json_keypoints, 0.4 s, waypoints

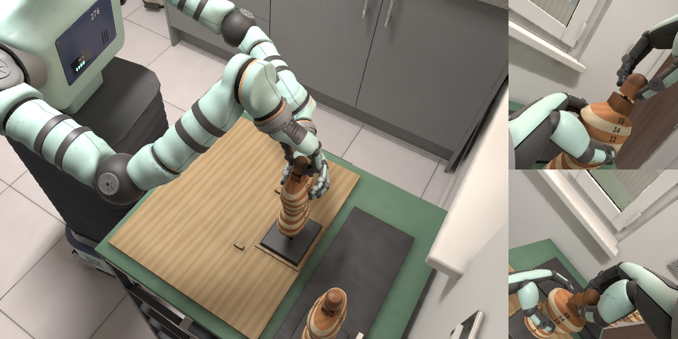R 645 -112 306, 0 1 -100, 100 -9 0, 18, tips 13 24 104, 20 55 105, 5 54 105. L 647 -107 223, -10 -97 -21, -99 10 0, 47, tips 14 -9 105, 20 -68 105, 6 -69 105. Base. Camera 765 -590 983, -23 52 -82, 92 40 -1
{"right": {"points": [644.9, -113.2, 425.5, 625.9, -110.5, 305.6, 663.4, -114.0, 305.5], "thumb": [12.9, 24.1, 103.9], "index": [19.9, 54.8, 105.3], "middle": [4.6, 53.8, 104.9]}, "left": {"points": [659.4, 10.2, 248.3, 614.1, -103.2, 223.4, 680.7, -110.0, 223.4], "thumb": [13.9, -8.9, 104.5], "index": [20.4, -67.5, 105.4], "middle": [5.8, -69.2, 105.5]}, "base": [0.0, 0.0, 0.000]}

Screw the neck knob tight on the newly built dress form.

{"right": {"points": [646.6, -111.9, 425.3, 638.7, -103.2, 305.4, 653.5, -120.1, 305.2], "thumb": [16.1, 46.0, 94.9], "index": [18.0, 41.7, 101.1], "middle": [4.6, 43.7, 99.8]}, "left": {"points": [659.9, 10.4, 246.6, 621.9, -103.6, 221.5, 673.7, -109.0, 221.4], "thumb": [11.9, -26.8, 101.5], "index": [19.3, -59.5, 104.4], "middle": [5.7, -60.1, 103.5]}}
